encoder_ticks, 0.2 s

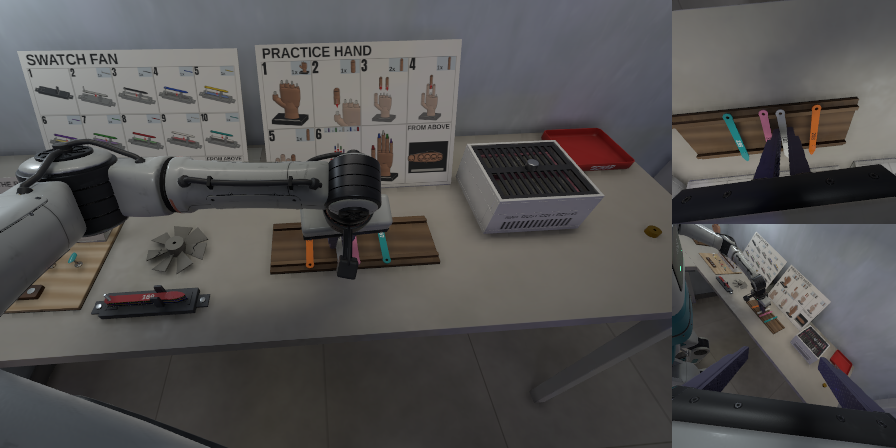R joints 78 120 -39 116 -34 80 -56, 300 -362 423, 54 56 -64, 83 -47 29, 128. L joints 68 28 -84 102 46 -93 97, 516 132 30, 38 18 -91, -42 91 0, 12. Torso joints 351. Base. Head 17 49. Camera 145 23 518, 63 19 -75, 29 -96 0
2936,3416,1599,3370,1665,2961,1416,128,2825,2365,1094,3210,2571,986,3154,12,351,0,0,2048,2243,2601

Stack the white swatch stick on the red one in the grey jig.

2936,3416,1599,3370,1665,2961,1416,128,2827,2364,1096,3211,2573,983,3154,9,351,0,0,2048,2243,2601
